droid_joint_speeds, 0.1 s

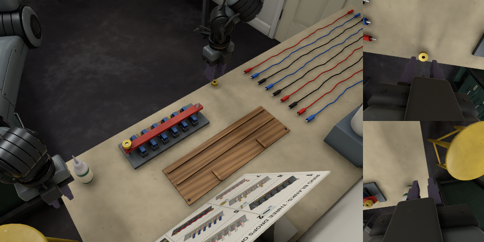R joints 2 0 21 88 -59 -90 29, 405 -313 103, 0 0 -100, 14 -99 0, 22. L joints 36 57 -104 111 -34 -45 131, 181 261 53, 0 0 -100, 13 -99 0, 36. Torso joints 758. Base. Camera 747 -177 710, -53 28 -80, 47 88 0

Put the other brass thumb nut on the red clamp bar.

[0.00, 0.00, 0.00, 0.00, 0.00, 0.00, 0.00, 0.77, -0.03, -0.04, 0.02, -0.07, 0.03, 0.02, 0.05, 0.62, -0.001, 0.000, 0.000, 0.00]
